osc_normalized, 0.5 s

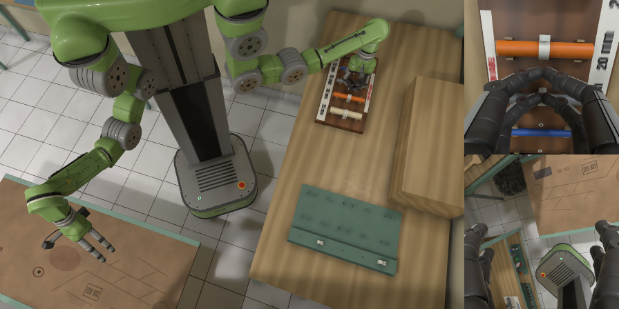R 420 -423 136, 30 -2 -95, -72 -66 -21, 126, tips 18 -74 147, 18 74 147, -18 74 147, -18 -74 147. L 91 642 54, 12 -7 -99, -58 -82 -1, 0, tips 18 7 146, 18 -5 147, -18 -5 145, -18 7 145. Base. Camera 701 25 1094, -41 6 -91, 28 96 -7

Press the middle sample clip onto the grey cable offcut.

[0.000, 0.000, 0.000, 0.000, 0.000, 0.000, -1.00, 0.000, 0.000, 0.000, 0.000, 0.000, 0.000, 0.000, 0.000, 0.000, 0.000, 0.000, 0.000, -0.002, 0.003, 0.050, 0.000, 0.000, 0.000, 1.00, 0.000, 0.007, 0.001, 0.000, 0.000, 0.000, 0.000, 0.000, 0.000, 0.000, 0.006, 0.002, 0.000, 0.000, 0.000]
